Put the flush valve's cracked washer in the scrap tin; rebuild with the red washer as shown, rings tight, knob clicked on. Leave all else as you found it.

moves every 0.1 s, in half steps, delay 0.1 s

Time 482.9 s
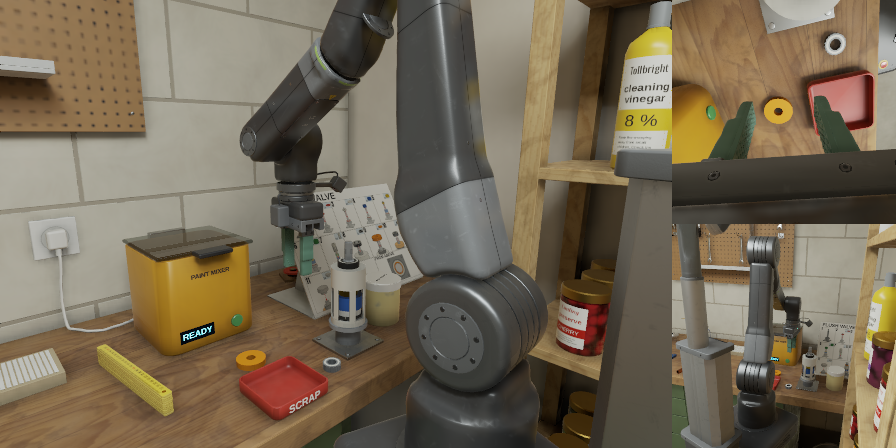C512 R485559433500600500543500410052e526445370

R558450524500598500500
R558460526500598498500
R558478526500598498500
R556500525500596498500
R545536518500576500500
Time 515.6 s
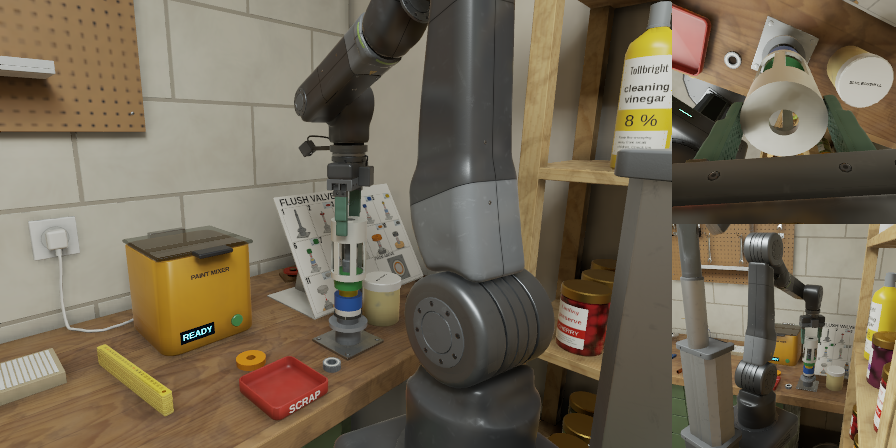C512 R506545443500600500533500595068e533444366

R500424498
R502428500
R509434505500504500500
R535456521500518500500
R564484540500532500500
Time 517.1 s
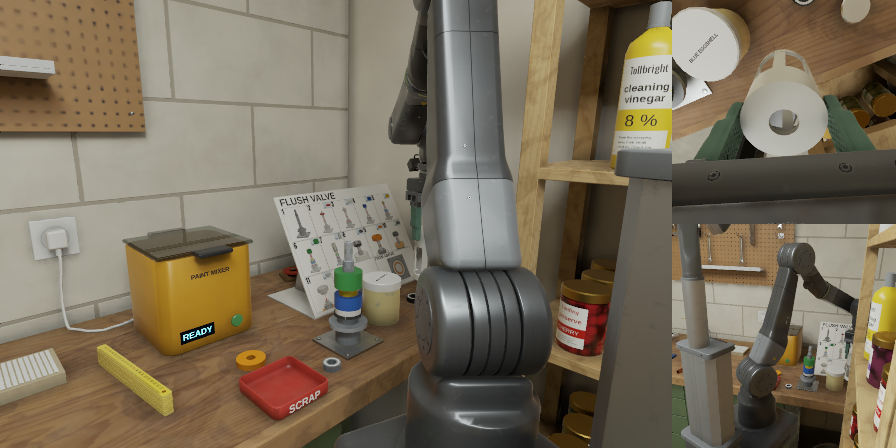C512 R555564472499600499593501538068e539452398

R522600513502512498500
R507574505
R500546498
R499528496
R499512496
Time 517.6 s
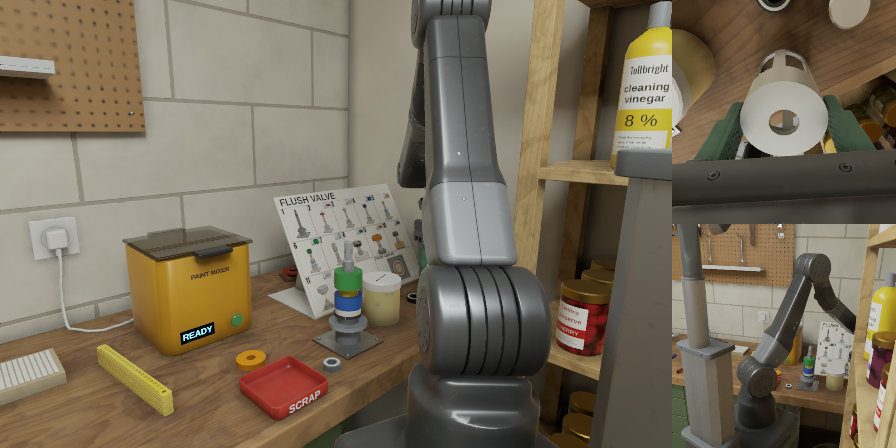C512 R558582474500600500595500533068e541458410

hold
hold
R500502498500500500516
hold
hold
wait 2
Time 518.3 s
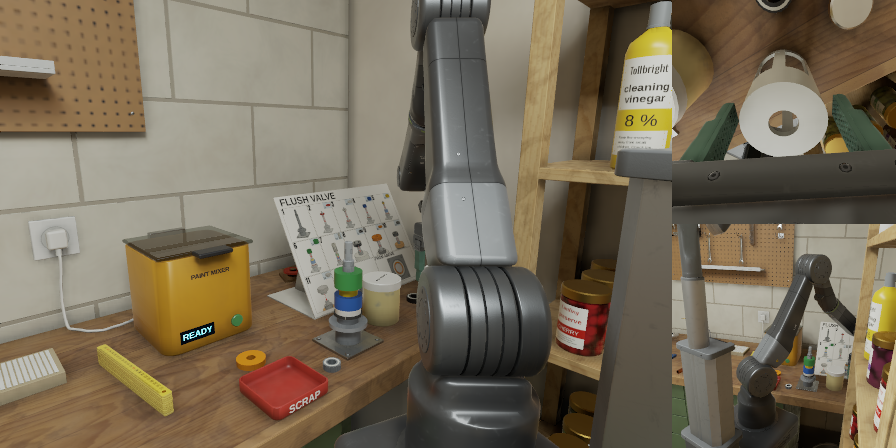C512 R558583474500600500594500533084e541459411

R497498496
hold
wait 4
R499496496
hold
R497498496
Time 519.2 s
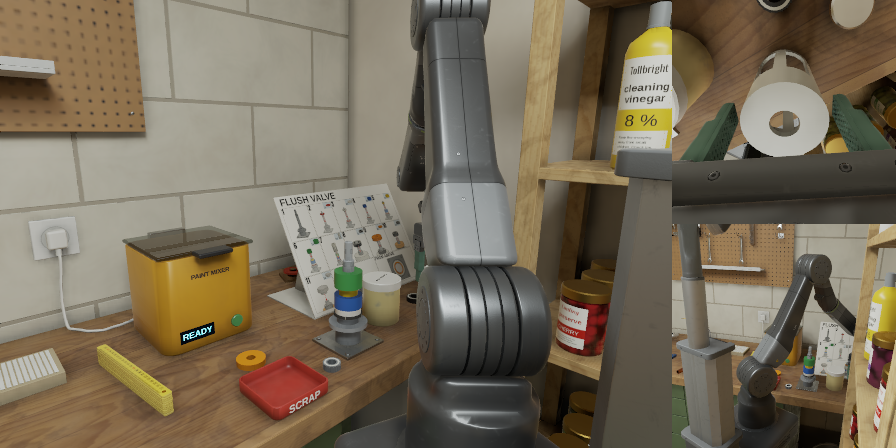C512 R558583474500600500594500533084e541458411

hold
hold
R500474498500500500487
R500444498500502500500
R497412494502510500500
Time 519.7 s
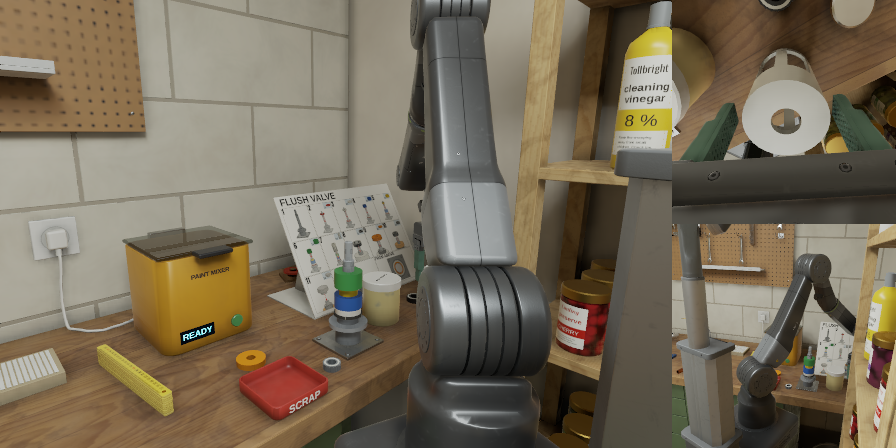C512 R558581474500600500594500533084e541458410

R491392491502520500500
R471388478502538500500
R449398465504556501500
R426420447508566501500
R410442435510564499500
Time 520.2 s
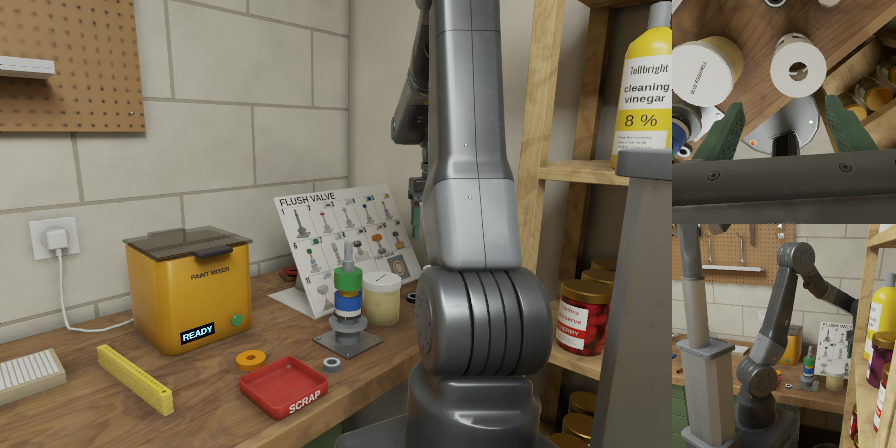C512 R550553469500600503600500499071e537447384

R404464430514556498500
R402478431520550495500
R406490432521540493500
R413498437521532491500
R422506444523526489500
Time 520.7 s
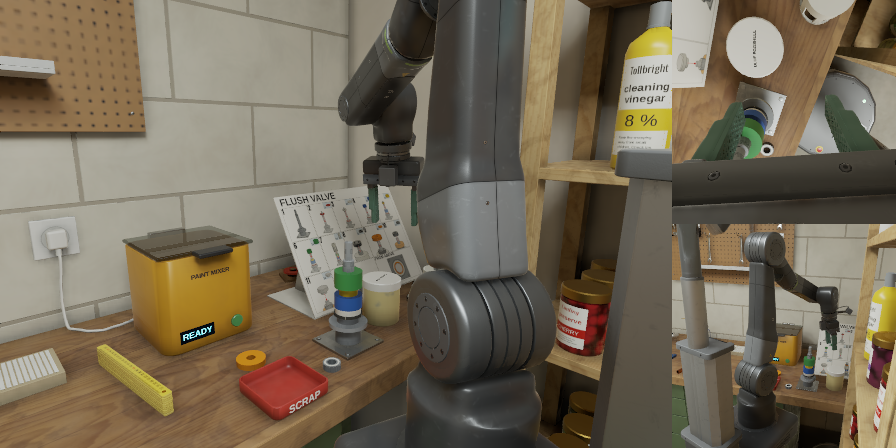C512 R527545453508598516590499457071e536443364

R425512450522520487500
R429520453524516485500
R433528455528514482500
R438540458532512480500
R445556465533508475500
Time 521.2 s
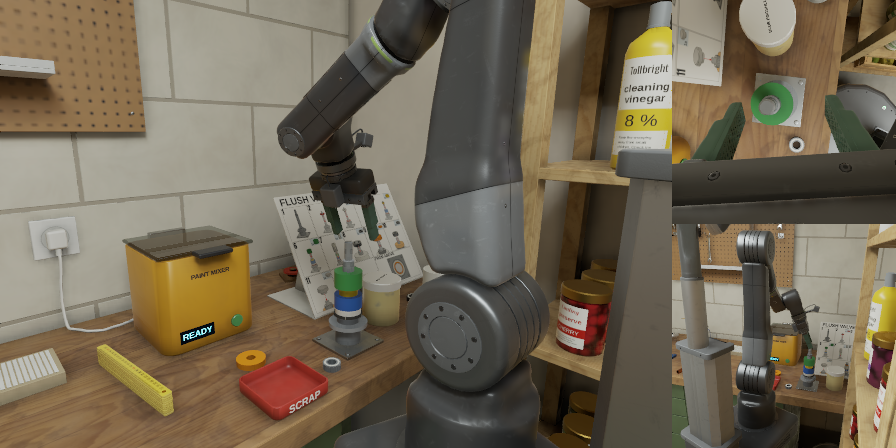C512 R508549439526590535580499441071e536443358

R463582483531504476500
R484602500527502478500
R507600519518500485500
R522586531507500495500
R531566534
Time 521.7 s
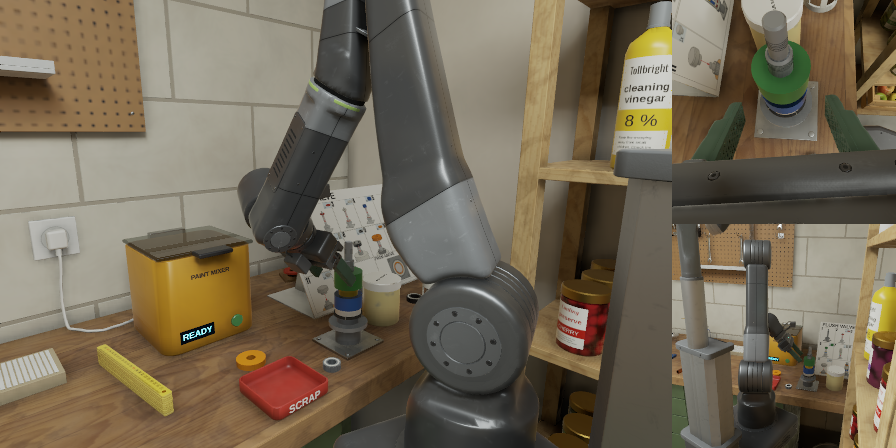C512 R501572437545571555578500437071e504452378

R531548532
R524534525
R517524518
R509512509
hold
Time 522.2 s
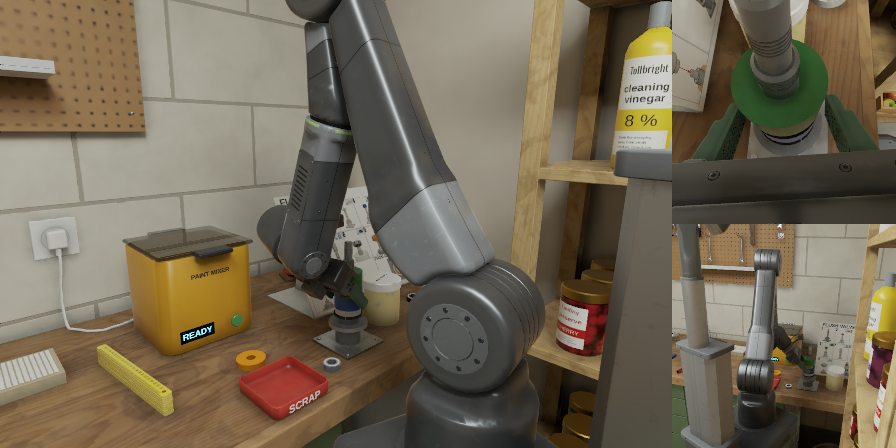C512 R507583444545571555577500437071e501456389

hold
hold
R502500500
R504500499
R506500501
hold
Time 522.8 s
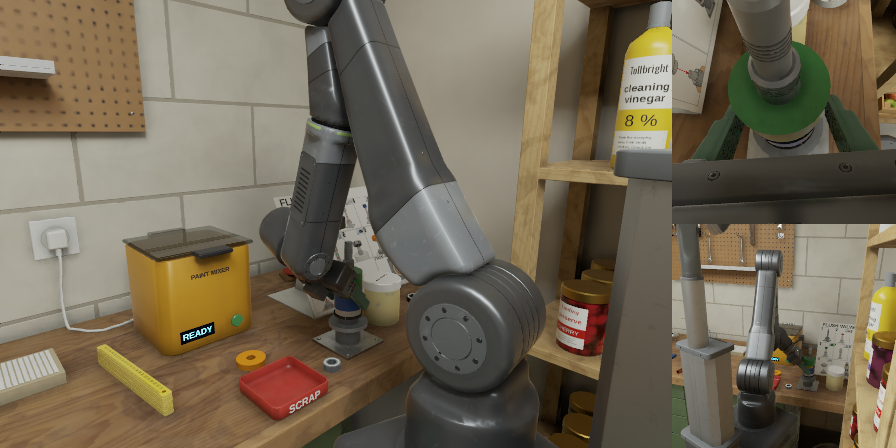C512 R507583444544571555578500437071e501456389

hold
R502500500
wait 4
R502500500
hold
hold
hold
R502498500500500500477
hold
hold
hold
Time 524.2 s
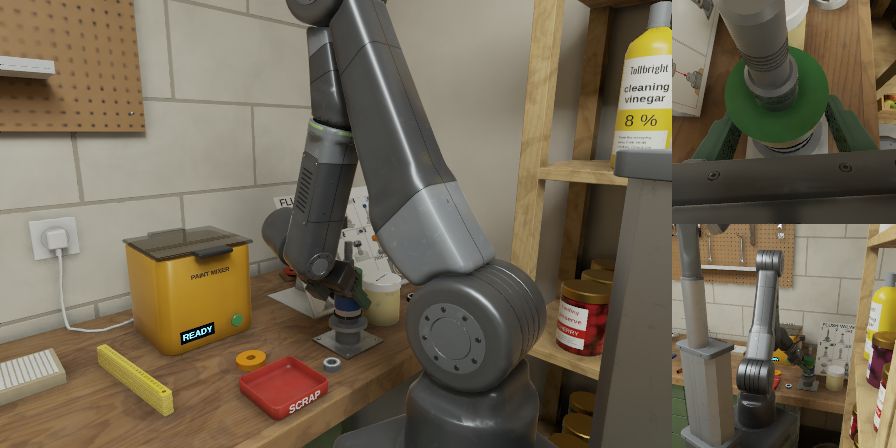C512 R508583445544571555578500437071e501456390

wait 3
R500500498500500500492
hold
hold
R502486500
R502470500
R502454498
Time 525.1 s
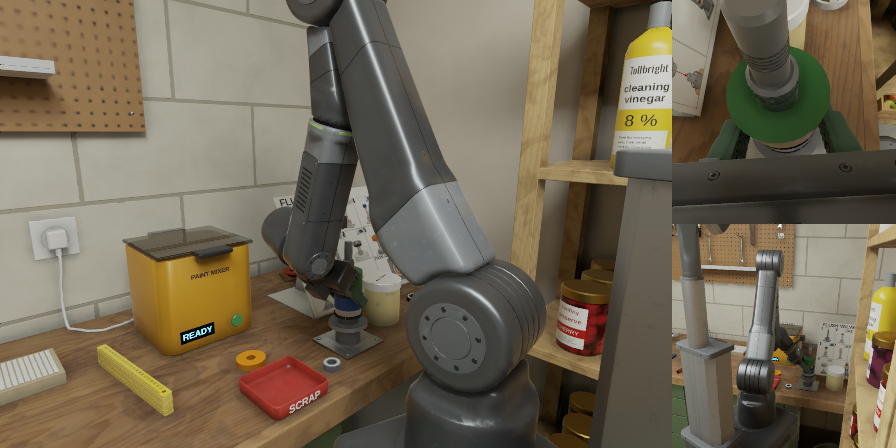C512 R508582445544571554578500437054e503455387

R502446498
R502444498
R502444498
R502446498
R500444498
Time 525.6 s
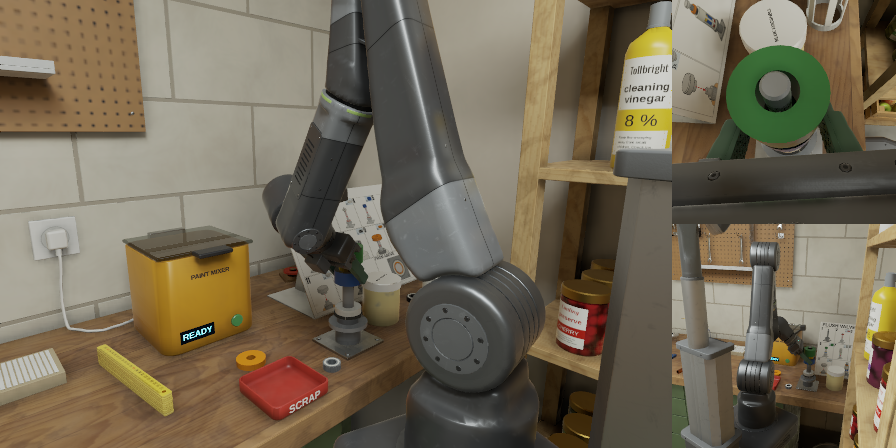C512 R508568445544571555578500437054e514448376

R502444498
R502444498
R500444498
R500444500
R496446503502498498500
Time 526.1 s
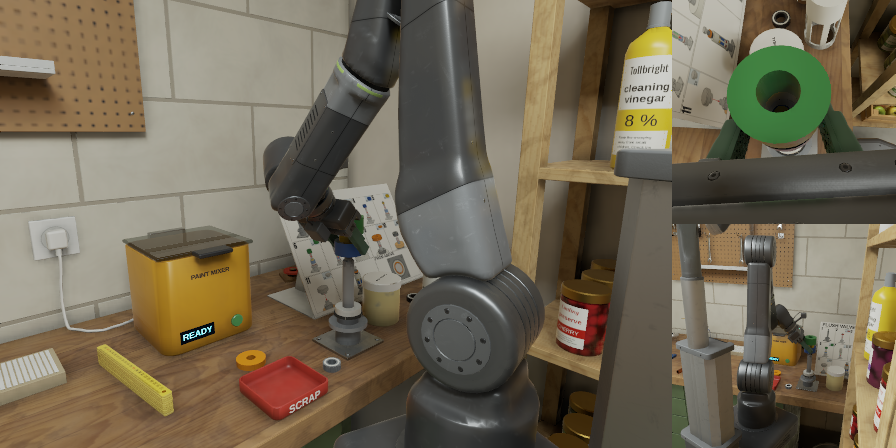C512 R508553444544571555578500437054e525445366

R491448507502496498500
R476460515500490500500
R459478524500482500500
R444508532500474500500
R434534537500470500500
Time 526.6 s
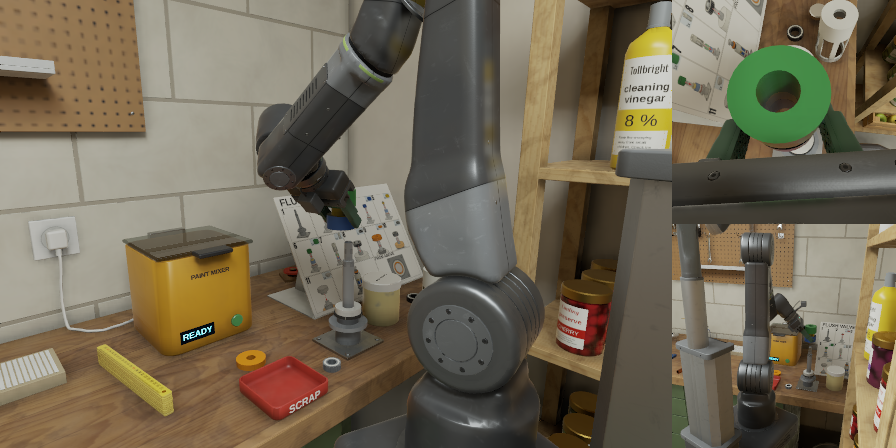C512 R501543448539571559584500445054e527444365

R436558535500470500500
R444574530500474502500
R457586524500478502500
R466592519500482502500
R472596514500486502500
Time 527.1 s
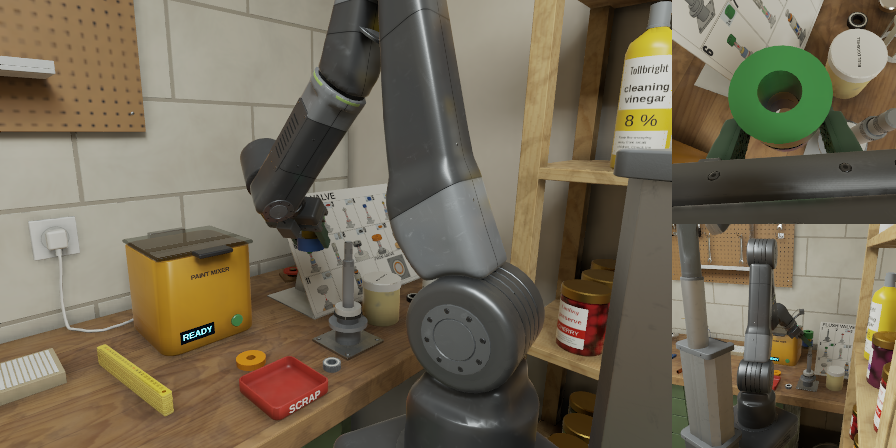C512 R486561457525570566594499466054e510450379

R479598511500488500500
R485600506500492500500
R490600503500494502500
R494596503
R498588502498496502500
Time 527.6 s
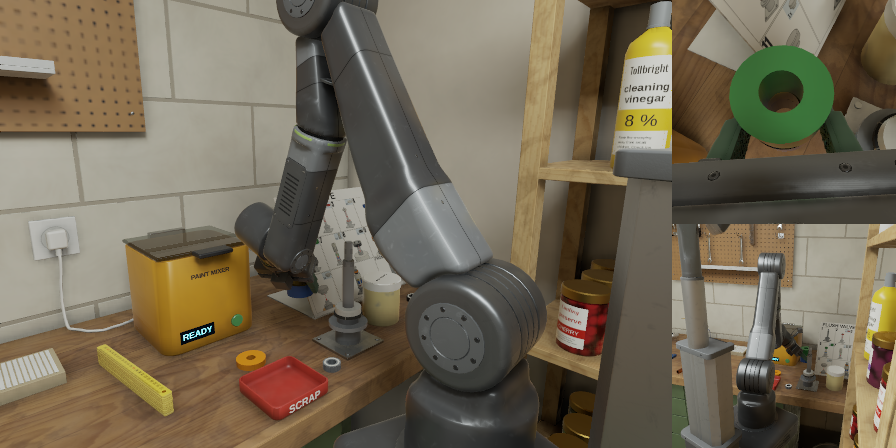C512 R481587459519570569596500473054e494464399

R498570500
R502552498
R501532496500500500500
R502520498
R502510498
